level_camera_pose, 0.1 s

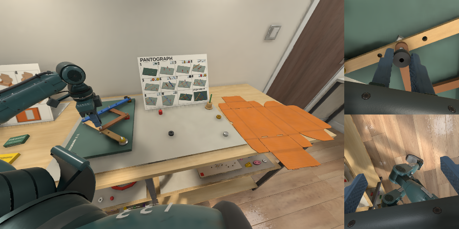R 482 316 -58, 0 100 0, 17 0 -99, 110. L -322 334 367, -1 100 0, -45 -1 89, 25. Base. Camera 428, 0 63 78, 100 0 0
R621579236500600500517500401110 L420583342499600500455499589025 B500500500

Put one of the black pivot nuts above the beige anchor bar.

L420585342499600500455499589015
